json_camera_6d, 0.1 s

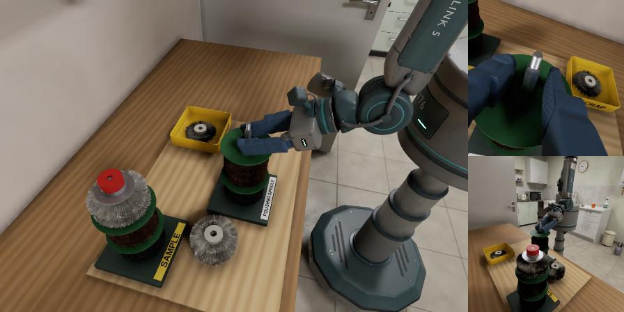R 29 -49 560, -85 13 50, 26 -73 64, 33. Camera 1443, 1 -67 -74
{"arm": {"position": [0.029, -0.049, 0.560], "rotation": [-0.451, -0.675, -0.583, 0.262, -0.725, 0.637], "gripper": 0.033}}

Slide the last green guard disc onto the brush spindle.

{"arm": {"position": [0.028, -0.035, 0.575], "rotation": [-0.453, -0.675, -0.583, 0.260, -0.725, 0.638], "gripper": 0.027}}
